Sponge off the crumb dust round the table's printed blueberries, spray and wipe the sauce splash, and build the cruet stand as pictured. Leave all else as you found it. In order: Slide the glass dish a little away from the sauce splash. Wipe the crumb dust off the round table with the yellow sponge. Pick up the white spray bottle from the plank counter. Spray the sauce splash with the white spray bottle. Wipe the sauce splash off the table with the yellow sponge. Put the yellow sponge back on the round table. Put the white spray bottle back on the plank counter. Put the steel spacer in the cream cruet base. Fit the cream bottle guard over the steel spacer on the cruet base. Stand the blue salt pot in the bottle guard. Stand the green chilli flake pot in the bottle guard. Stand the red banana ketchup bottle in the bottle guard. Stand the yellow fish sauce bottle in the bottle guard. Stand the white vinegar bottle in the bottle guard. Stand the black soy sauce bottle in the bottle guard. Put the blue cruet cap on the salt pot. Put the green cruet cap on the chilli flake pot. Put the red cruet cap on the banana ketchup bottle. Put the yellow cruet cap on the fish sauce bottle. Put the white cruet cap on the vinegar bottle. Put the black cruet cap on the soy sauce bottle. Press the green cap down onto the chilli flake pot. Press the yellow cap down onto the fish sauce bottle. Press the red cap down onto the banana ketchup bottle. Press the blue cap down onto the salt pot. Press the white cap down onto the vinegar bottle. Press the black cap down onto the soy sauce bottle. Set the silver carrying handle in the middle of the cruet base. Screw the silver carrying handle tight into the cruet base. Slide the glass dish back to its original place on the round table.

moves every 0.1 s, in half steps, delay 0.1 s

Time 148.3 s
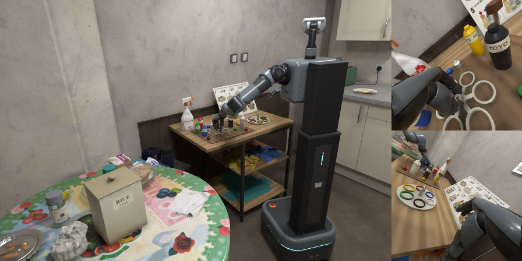C521 R667654812470595501405469504096t517487622i529606623m506607625r482607621e721597729 L532678712500600500561500421012t517469624i525440625m506441625r487459561e551601607

L500412500
L504400500r500499497e473428491
L518398508500502500500
L533410519498508499500
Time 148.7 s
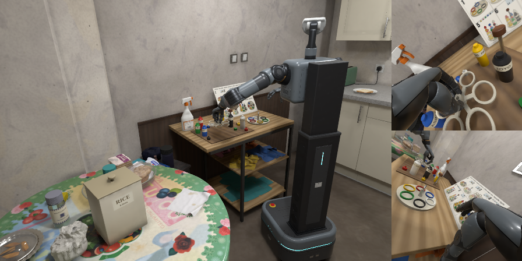C521 R667654811469595501405469504096t517487622i529606623m506607625r482607621e721597729 L534660712500600501561501421012t517469624i525440625m506441625r487459558e546588605

L558438536497518501500r500499498
L578470549499526502500
L588488555500528500500
L590494556500528500500
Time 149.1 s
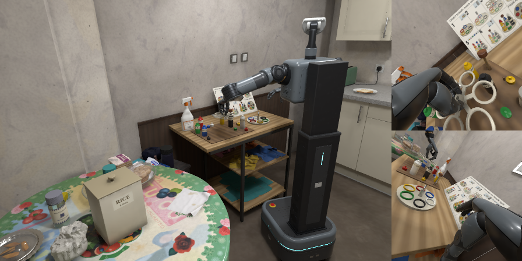C521 R667654812470595501405469504096t517487622i529606623m506607625r482607621e721597729 L549651722499600500547500412012t517469624i525440625m506441625r486458556e542586613

L590498556500526500500
L588498555500526500500
L590498556500528500500
L590498556499528497500
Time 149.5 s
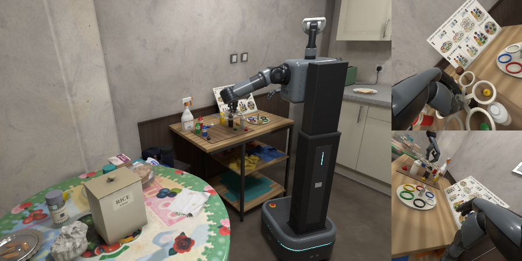C521 R667654812470595501405470504096t517487622i529606623m506607625r482607621e721597729 L568651734499600500529500404012t517469624i525440625m506441625r486458556e542595626

L590498556499528497500
L591496555500526500500
L591498555500526500500
L590498556500526500500e523526580
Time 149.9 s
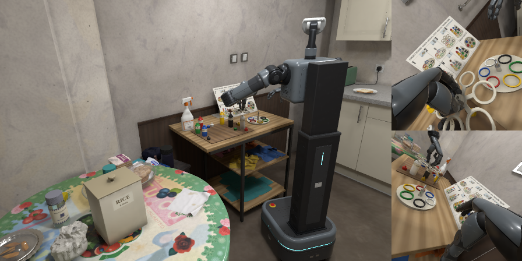C521 R667654812470595501405470504096t517487622i529606623m506607625r482607621e721597729 L588650746499600499508499400012t517469624i525440625m506441625r486458556e546604643

L590498556501526498500
L590496556501528498500
L590496556500528500500
L589500554500526500500
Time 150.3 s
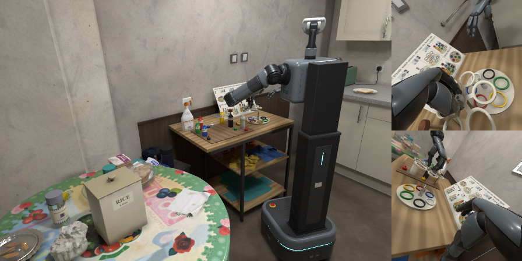C521 R667654812470595501405470504096t517487622i529606623m506607625r482607621e721597729 L608650759499600499488498401012t517469624i525440625m506441625r486458556e553608661

L582510550501524498500
L568524542501520498500
L539538525500512500500
L512544507t503483495r500499500
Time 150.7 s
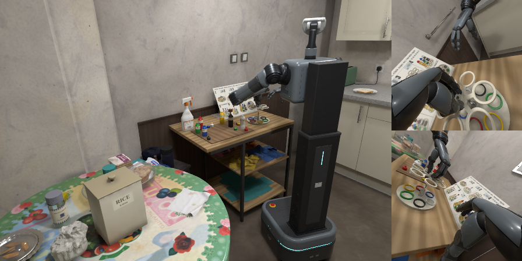C521 R667654812469595501405469505096t517487622i529606623m506607625r482607621e721597729 L622656767498600498473498404012t517469624i525440625m506441625r486458556e561610672

L498534499
L497520498
L498512499
L500508500
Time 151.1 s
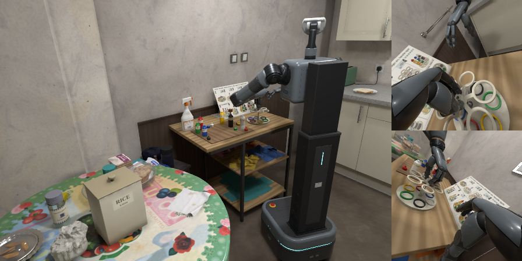C521 R667654812469595501405469504096t517487622i529606623m506607625r482607621e721597729 L622660767499600499474498404012t517469624i525440625m506441625r486457556e563612671

hold
hold
hold
L498504499504500498500
L498510499505500496500
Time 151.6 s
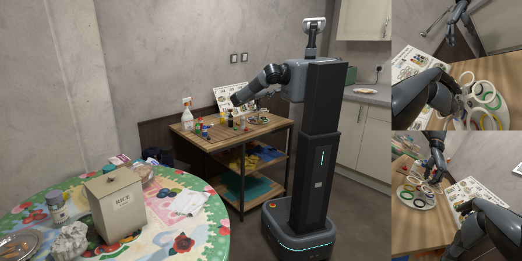C521 R667654812469595501405469504096t517487622i529606623m506607625r482607621e721597729 L622661767499600499474499404012t517469624i525440625m506441625r486457556e563613670

L500512500
L499514502
L500516500
L500516500
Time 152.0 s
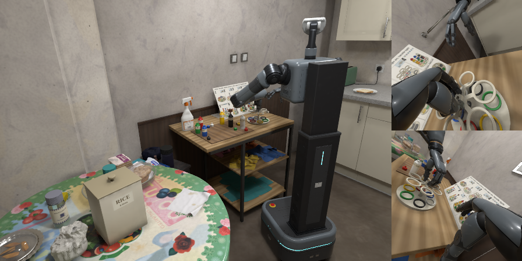C521 R667654812469595501405469504096t517487622i529606623m506607625r482607621e721597729 L622664768500600501474501404012t517469624i525440625m506441625r486457556e563614669

hold
L501502498
hold
hold
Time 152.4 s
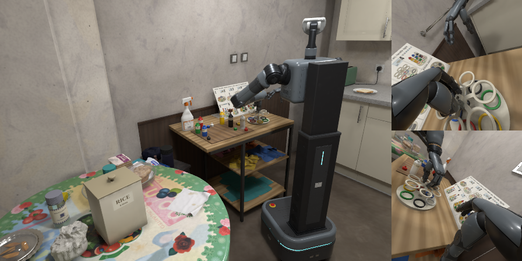C521 R667654812469595501405469504096t517487622i529606623m506607625r482607621e721597729 L622665767500600501474501404012t517469624i525440625m506441625r486457556e563615669

L500514500
L499528502t502483494m500507497
L498534499
L498530499
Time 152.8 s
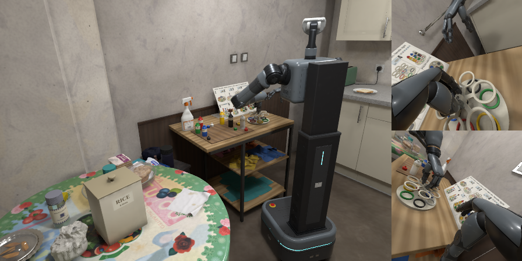C521 R667654812469595501405469504096t517487622i529606623m506607625r482607621e721597729 L622669768500600500474501404012t517469624i525440625m506441625r486457556e565616669

L500518500
hold
hold
Lt501487497i499506498m500506498
